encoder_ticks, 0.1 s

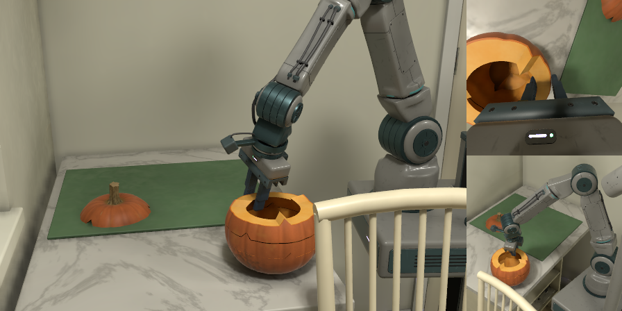R joints -18 16 21 119 -31 52 30, 435 192 114, 18 -25 -95, 46 -83 31, 29. Torso joints 435. Base. Camera 501 1266 588, -2 -94 -33, -100 2 0
1840,2234,2288,3397,1692,2635,2390,29,435,0,0,2048

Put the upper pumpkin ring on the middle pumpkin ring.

1840,2237,2287,3398,1690,2631,2392,45,436,0,0,2048
